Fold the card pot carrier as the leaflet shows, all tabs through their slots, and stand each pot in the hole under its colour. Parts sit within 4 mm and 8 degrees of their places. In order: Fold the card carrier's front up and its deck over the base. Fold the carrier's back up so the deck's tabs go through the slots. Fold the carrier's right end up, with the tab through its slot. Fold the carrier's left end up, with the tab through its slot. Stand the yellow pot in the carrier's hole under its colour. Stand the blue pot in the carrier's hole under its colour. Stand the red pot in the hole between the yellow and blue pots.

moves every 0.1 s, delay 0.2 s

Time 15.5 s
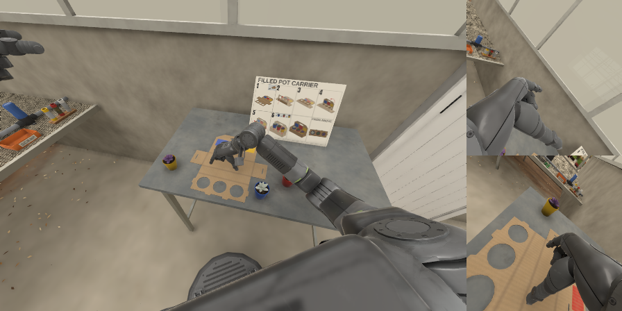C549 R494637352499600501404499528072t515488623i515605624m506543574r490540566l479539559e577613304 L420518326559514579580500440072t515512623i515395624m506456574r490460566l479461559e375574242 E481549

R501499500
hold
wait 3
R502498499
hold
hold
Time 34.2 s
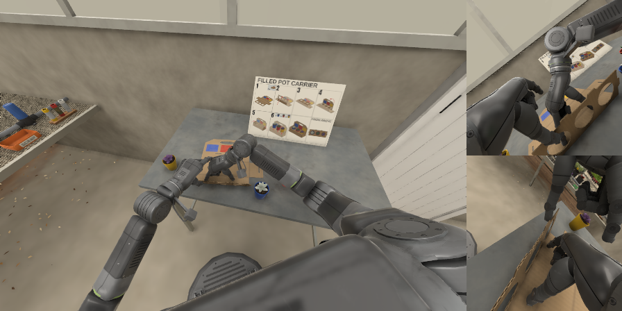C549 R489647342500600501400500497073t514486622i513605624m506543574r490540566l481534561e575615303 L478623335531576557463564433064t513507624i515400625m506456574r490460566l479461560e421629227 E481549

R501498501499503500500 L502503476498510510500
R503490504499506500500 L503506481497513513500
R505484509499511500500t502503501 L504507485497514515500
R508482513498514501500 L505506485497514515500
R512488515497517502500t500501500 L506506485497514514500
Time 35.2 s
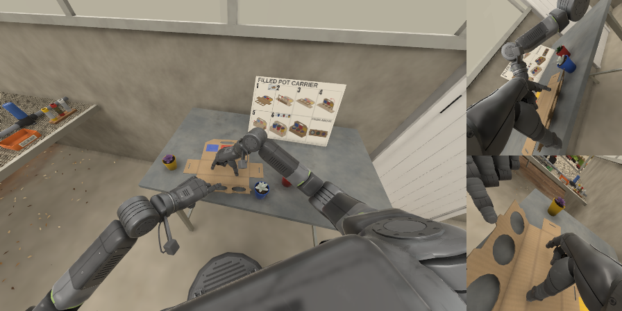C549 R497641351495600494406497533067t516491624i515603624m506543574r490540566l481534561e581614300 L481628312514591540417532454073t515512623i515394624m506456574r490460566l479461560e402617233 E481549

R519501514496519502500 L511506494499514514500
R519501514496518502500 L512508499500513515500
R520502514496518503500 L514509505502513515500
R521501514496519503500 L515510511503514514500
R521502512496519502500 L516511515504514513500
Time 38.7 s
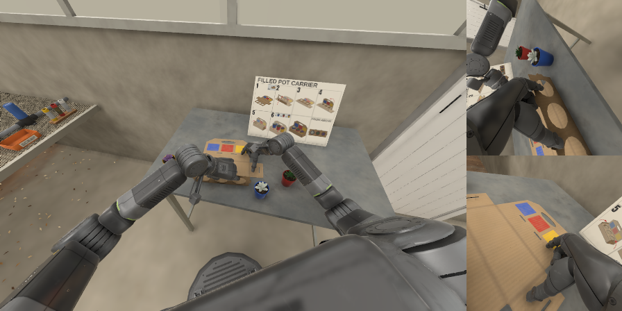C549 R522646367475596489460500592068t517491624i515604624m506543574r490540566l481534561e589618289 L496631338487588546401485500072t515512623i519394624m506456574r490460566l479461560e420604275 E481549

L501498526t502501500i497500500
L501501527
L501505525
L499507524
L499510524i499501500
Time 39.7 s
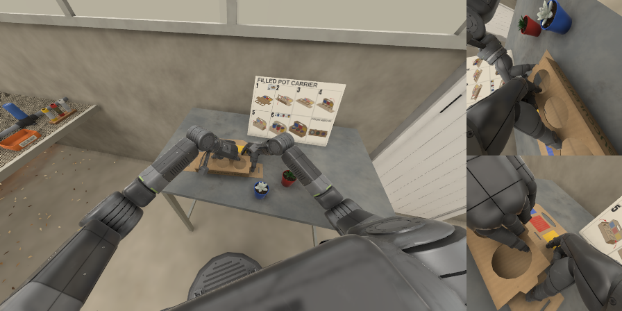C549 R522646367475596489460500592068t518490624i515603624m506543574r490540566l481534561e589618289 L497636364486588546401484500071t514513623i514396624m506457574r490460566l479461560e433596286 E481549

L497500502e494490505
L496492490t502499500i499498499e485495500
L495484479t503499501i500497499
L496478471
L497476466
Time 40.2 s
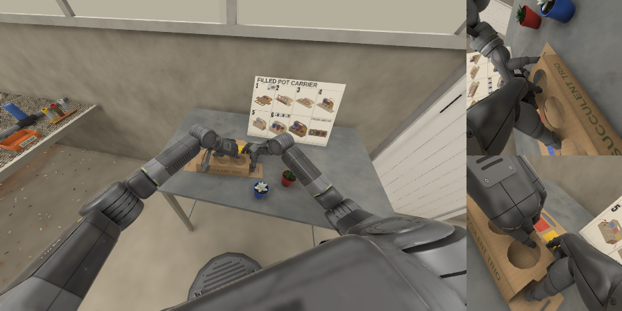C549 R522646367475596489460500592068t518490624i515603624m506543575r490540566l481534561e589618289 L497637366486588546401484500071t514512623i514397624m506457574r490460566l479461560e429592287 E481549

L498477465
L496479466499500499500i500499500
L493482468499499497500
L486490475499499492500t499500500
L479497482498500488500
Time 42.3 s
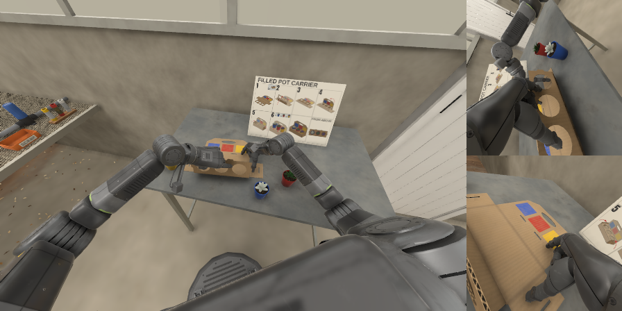C549 R522646367475596489460500592068t517490624i515603624m506543575r490540566l481534561e589618289 L488624342503590544400504499072t515512623i515394624m506457574r490460566l479461560e407598272 E481549

L498512519500508488500
L499513523500507489500i500502501
L500513524500505490500
L501515524500504491500
L501516523501504492500
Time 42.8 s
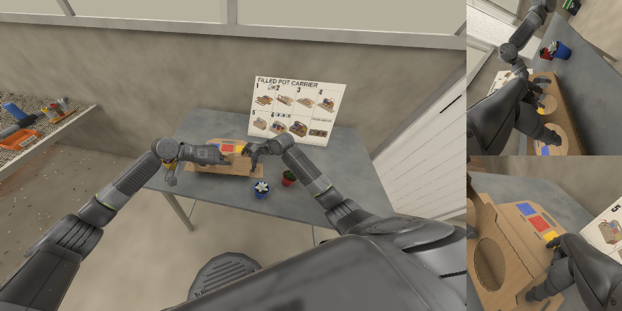C549 R522646367475596489460500592068t517490624i515603624m506543575r490540566l481534561e589618289 L488630352526587542403523512067t515508624i515397625m506457574r490460566l479461560e413602273 E481549

L501517520501504491500
L501518516501504490500
L500515509500503492500
L500512503500501495500
L500509501
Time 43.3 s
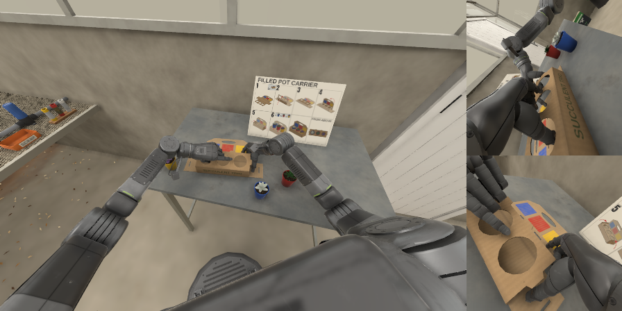C549 R522646367475596489460500592068t517490624i515603624m506543575r490540566l481534561e589618289 L489638361542581540409538518066t515508624i515398625m506457574r490460566l479461560e424603277 E481549

L499508500
Li501501500
hold
Lt503501500
hold
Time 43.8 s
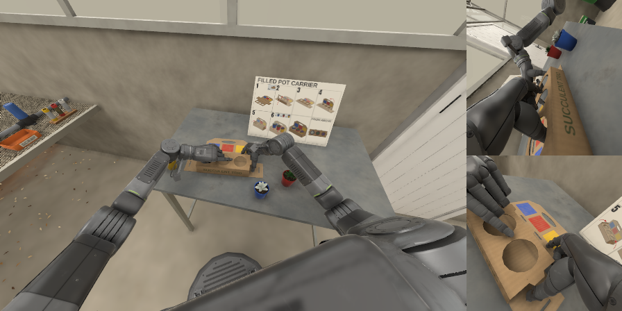C549 R522646367475596489460500592067t517491624i515604624m506543575r490540566l481534561e589618290 L490640363546580540411542519065t513508624i514398625m506457574r490460566l479461560e427604278 E481549

Lt503502500i500497499
Lt503503499
Lt502505499i500499500
Lt502506498i500502501
Lt502507498i500504501
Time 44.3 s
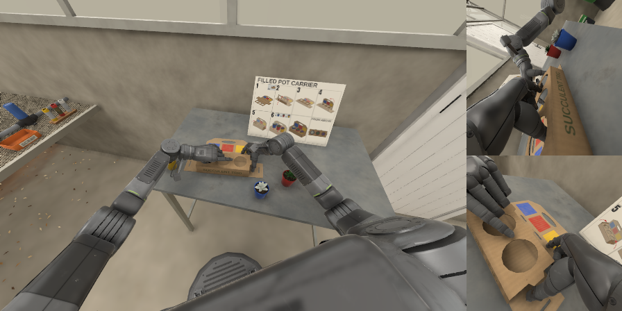C549 R522646367475596489460500592067t517491624i515604624m506543575r490540566l481534561e589618290 L489640363545580540411541519067t513508624i514395624m506457574r490460566l479461560e427604278 E481549

Lt502507498
L498507501
hold
hold
R499505499
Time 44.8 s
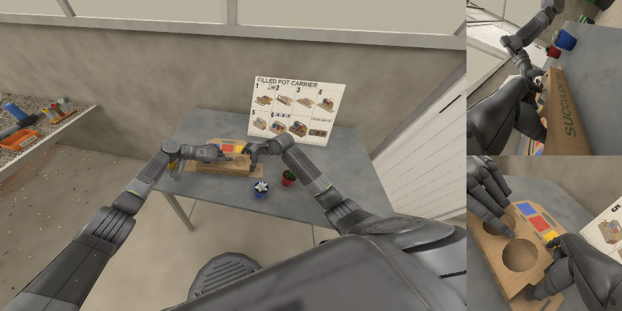C549 R522646367475596489460500592067t517491624i515604624m506543575r490540566l481534561e589618290 L490640363545580540411541519067t513509624i514397624m506457574r490460566l479461560e427604278 E481549

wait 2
R503499501500501500500t498508500i500490501l498505499 L497508500500502501500
R508492505500502500500t498512500i500485499 L497509500500503503500
R510485513501503499500t498513496i499485496 L498508500500503503500
R509481521501504497500t499512489i499488488
R506480532501504495500t501512484i501489485
R500482540500505493500t501511491i501494495
R489486542500505491500t500512498i502489495m500500497r500501498l501500498 L497506499
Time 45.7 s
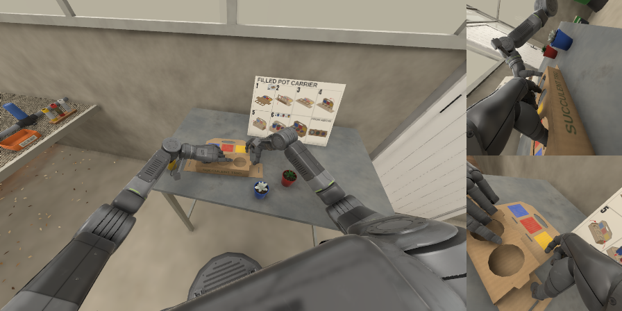C549 R526641373477597490464501593038t515510617i515582616m506543574r490540566l478539560e588615296 L490641362543581540410537522069t511511623i513397624m506457574r490460566l479461560e427603279 E481549

R477492538500506490500t499501498i500500498m500501500r500501500l501500500
R464498532500506490500t499503498i500497498m500500499r500500499l500500499
R454503527499507491500t500496497i499505498m500500501r500500501l500500501
R450507523499507491500t501497498
R451509521500506492500m500500501 L498506499
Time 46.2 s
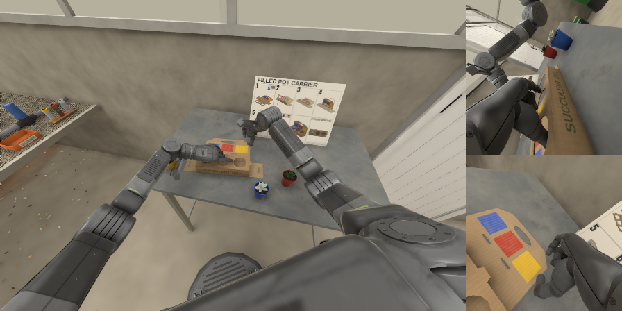C549 R517636393492599490474507596025t515519609i516575610m506544573r490540565l479539559e567607313 L489641362543581540410537522071t511513622i513397624m506457574r490460566l479461560e427603279 E481549

R458513519501504494500
R465517516502502496500
R476516511
R484512506
R492507502
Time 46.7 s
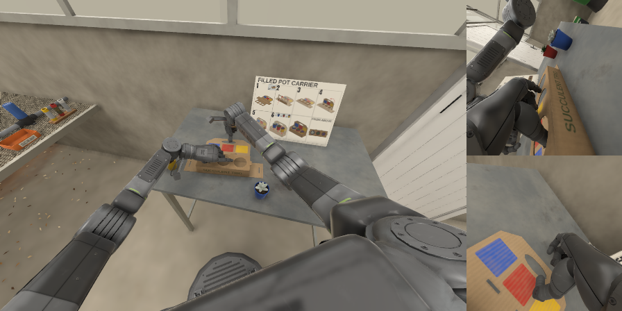C549 R498642403501599490483510598030t516516607i516578608m506544574r490540566l479539559e547599320 L490641362543581540410537522071t511512622i513397624m506457574r490460566l479461560e427603279 E481549

R497503500
hold
hold
Rl502496499
hold
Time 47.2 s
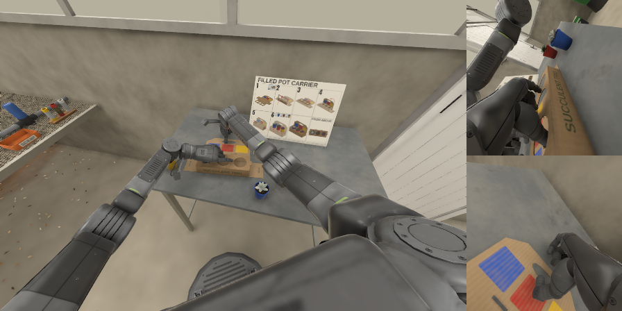C549 R493646405502600491483509598030t516516607i516578608m506544574r490540566l479539559e542597321 L490641362543581540410537522071t511512622i513397624m506457574r490460566l479461560e427603279 E481549

Rl501497500
Rl501498501
hold
Rl501499501
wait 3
R500504499 L498506498499501499500
R500509497 L498505498499503498500
R500510495 L498505498
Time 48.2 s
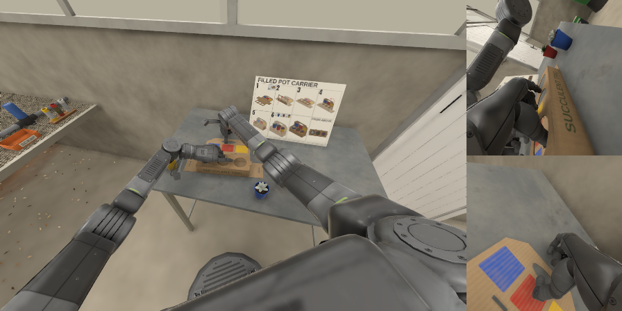C549 R493646405502600491483509598030t516516607i516578608m506544574r490540566l481534560e542597321 L490641362543581540410537522071t511512622i513397624m506457574r490460566l479461560e427603279 E481549

R499508494
R499504493
R499501491
R500498492
R500495493499501500500i500499500
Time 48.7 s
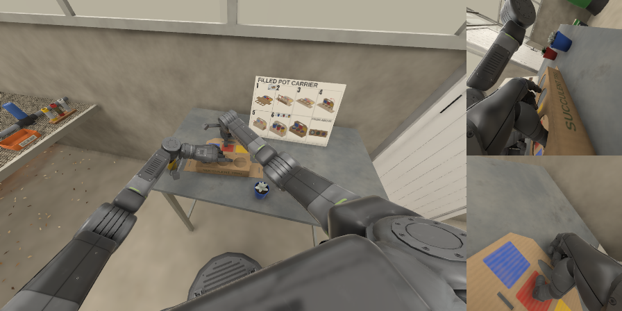C549 R493650402502600491483509598030t516516607i516578608m506544574r490540566l481534560e543600318 L490641362545581538411538524071t511512622i513396624m506457574r490460566l479461560e428602279 E481549

R499491495
R499488496498500500500
R499486496
R499484495
R498481493500500500500
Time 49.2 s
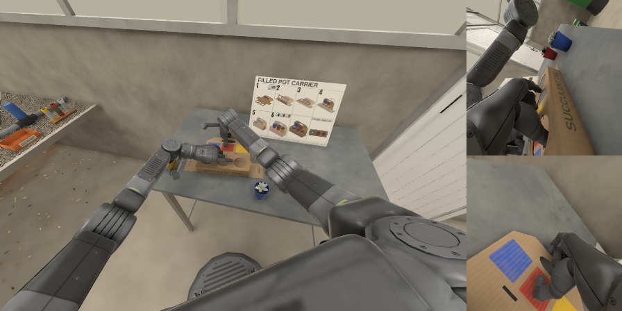C549 R493647400501600490484510598032t516516607i515583609m506544574r490540566l481534560e544601318 L490641362545581538411538524071t511513622i513396624m506457574r490460566l479461560e428602279 E481549

R498478491501500500500
R498475488503499500500
R497473485504499501500
R497473480505500501500
R496473476506500501500
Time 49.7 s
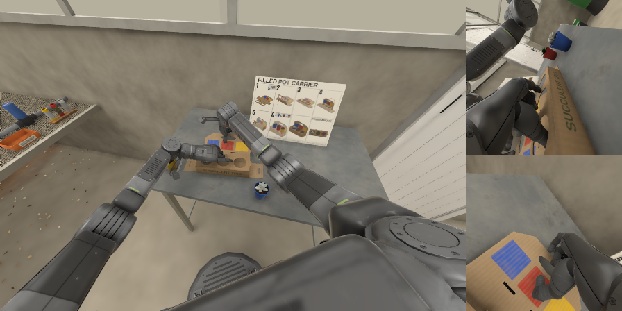C549 R493635397501600493484507598033t516516607i515585609m506544574r490540566l481534560e548602318 L490641362545581538411538524071t511513622i513396624m506457574r490460566l479461560e427602279 E481549

R496475473507499501500
R496478471507499501500
R499483469506499501500
R503487470505499500500
R507491475504500500500
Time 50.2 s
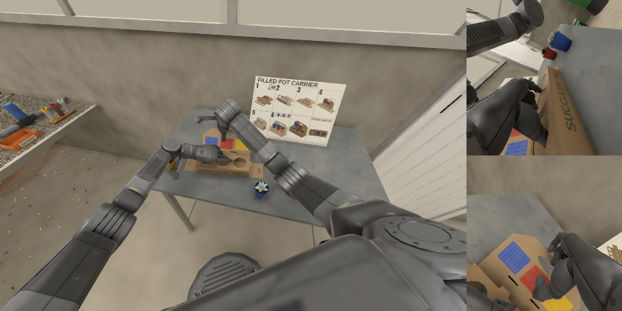C549 R491621386498600507484493598033t516516607i515584608m506544574r490540566l481534560e554608313 L490641362545581538411538524071t511513622i513396624m506457574r490460566l479461560e428602279 E481549

R508496482
R506500490500500500500
hold
hold
hold
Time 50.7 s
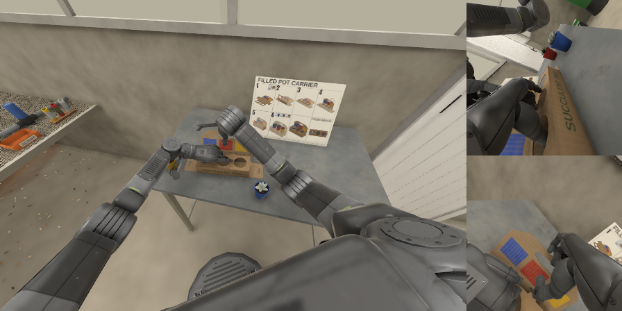C549 R494617377497599513484486598032t516516607i515582607m506544574r490540566l481534560e558611311 L490641362545581538411538524071t511513622i513396624m506457574r490460566l479461560e428602280 E481549

hold
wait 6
R499502492
R498500486
R498500482
R498501481e502503496
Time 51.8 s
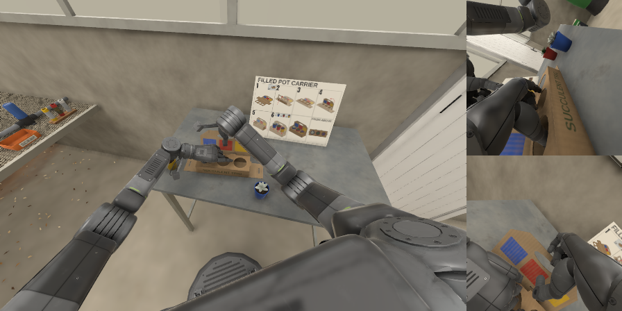C549 R494616375497599513484486598032t516516607i515582607m506544574r490540566l481534560e558612310 L490641362545581538411538524071t511513622i513396624m506457574r490460566l479461560e428602279 E481549

R498502481498501499500e502503496
R498503483
R498504484
R499504485
R499505487
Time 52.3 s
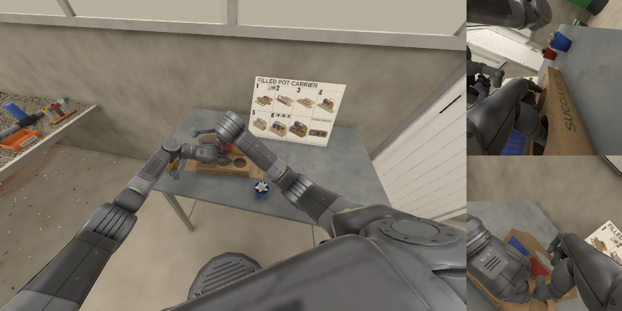C549 R493615366498599514485486598031t516516607i516580606m506544574r490540566l481534560e558613308 L490641362545581539411538524071t511513622i513396624m506457574r490460566l479461560e428602280 E481549

R499505489
R499505492
hold
R500503501
R501501506
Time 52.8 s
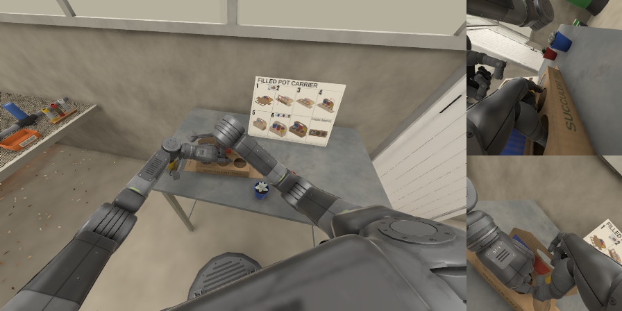C549 R492615363498599514485486598033t516516607i515585607m506544574r490540566l481534560e558614307 L490641362545581538411538524071t511513622i514396624m506457574r490460566l479461560e428602280 E481549

R501501512
R502501516
R502500516
R502499513
R501499508
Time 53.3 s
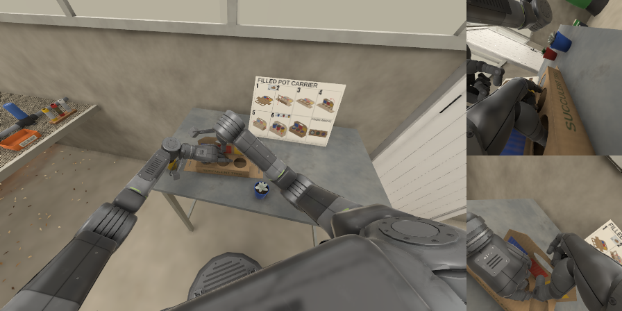C549 R493615368498599512484488598030t516516607i516578608m506544574r490540566l481534560e557612309 L490641362545581538411538524071t511513622i514396624m506457574r490460566l479461560e428602280 E481549

hold
hold
hold
R506499499501498500500t499494507i499506508l499503500
R514497498502496500500t499493510i500505510
R525494496502494501500t499494508i500503507
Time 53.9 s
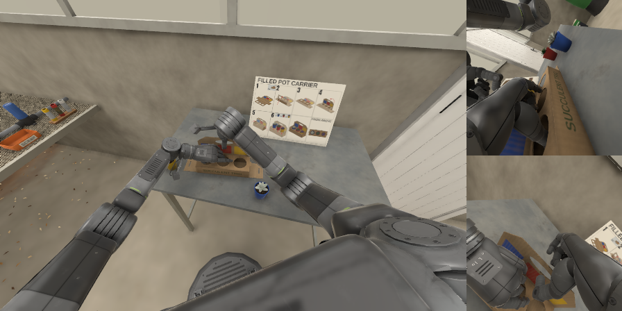C549 R494615370498599512484488598030t516516608i516579608m506544574r490540566l481534560e559612310 L490641362545581538411538524071t511513622i514396624m506457574r490460566l479461560e428602280 E481549

R534493495503492501500i500503504l500501500
R540495494505488501500l500501500
R541497493507485502500t500499501l500501500 L498505499499499500500
R538500492508484502500l500501500 L498503498499496504500
R533502491509484503500l500501500 L498500496499493507500
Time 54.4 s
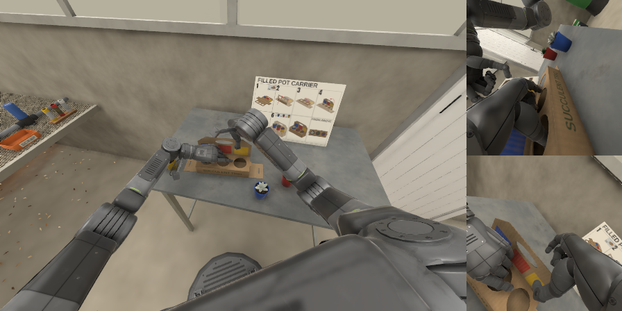C549 R509613368494598518469481593041t515509617i515586619m506544574r490540566l479537560e580613303 L490641362545581538411538524071t511513622i514396624m506457574r490460566l479461560e428602279 E481549

R529503490509484503500 L498497494499492509500t503493502i502503501
R528503490509484502500l500501499e553483468 L499496494500492509500t500494502i503505502e483497495
R526503489509484502500e550477469 L499497496500495506500i504505502
R523503489508485503500 Lt499500500i505505503
R517503489508484504500 Li505505503
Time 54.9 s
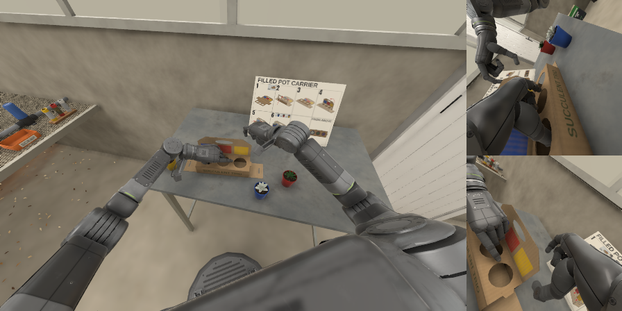C549 R525614364484594529447467578042t515508618i515586619m506544574r490540566l479539560e603609289 L489640361532585542405528514069t514509624i513394623m506457574r490460566l479461560e421603276 E481549

R512502489508484505500 Lt500501500
R507501488508484505500 Li503506502
R505500487507484505500 Li501501500
R502500488506485505500e521458501 Li500494498
R501501491505487505500e510480498 Li499494498
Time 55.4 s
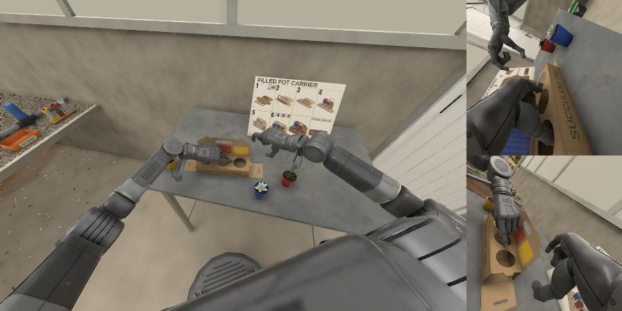C549 R533615358466587536429451551042t515508618i515586619m506544574r490540566l479539559e625588277 L489639360530585542405528513068t514509624i516397625m506457574r490460566l479461560e420602276 E481549

R501501491505487505500e499511489 Li499494498
R501500489506485505500e489535481 Li499495497
R500499487507484506500e484542480 Li500496498
R500498489506486505500 Li501495498
R500499492504491503500 Li502495498
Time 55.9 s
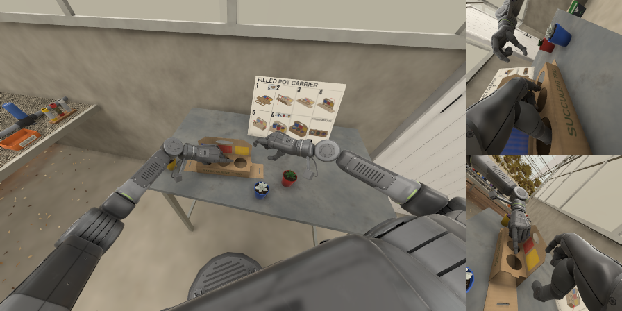C549 R533616353450580534424441527042t515508618i515586619m506544574r490540566l479539559e624593271 L488640360530586542405527513071t514509624i513391622m506457574r490460566l479461560e420602276 E481549

R499499497502496501500 Li502496498
hold
R499499499
R500499499500500500500 Li501497499
Li501496498
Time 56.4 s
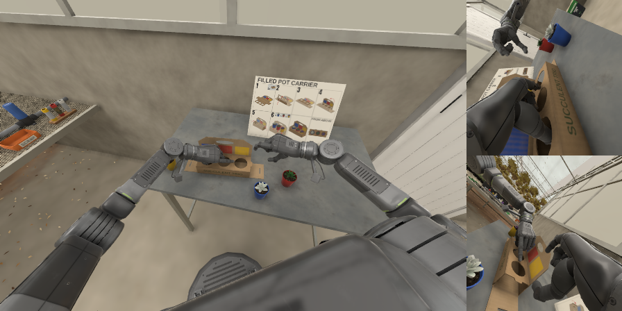C549 R533615350443576532424437515042t515508618i515586619m506544574r490540566l479539559e622598269 L488640360529586542404526513072t514509624i515388621m506457574r490460566l479461560e420602276 E481549

Li501496498
R500500500500499500500 L500499499500499500500
R501500502500497500500 L501499497500497500500i501496498
R504500505500495500500 L503499495500494500500
R508499509500491500500 L506500493500491500500t500499500
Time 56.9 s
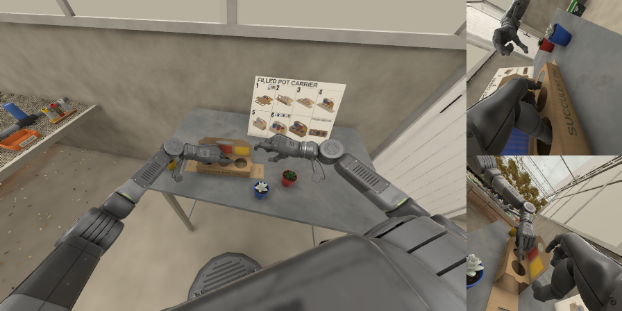C549 R534616351442576531424436514042t515508618i515586619m506544574r490540566l479539559e621598270 L489640360529586543404526511073t514509624i516387621m506457574r490460566l479461560e419603275 E481549

R510499512500488500500 L509500492500488500500t501499500
R511498515500486500500 L510499491500486500500
R511499516500485499500 L511499489500485500500
R511499517500484499500 L513499489500484500500
R509499516500484500500 L512499489501485500500i501497498
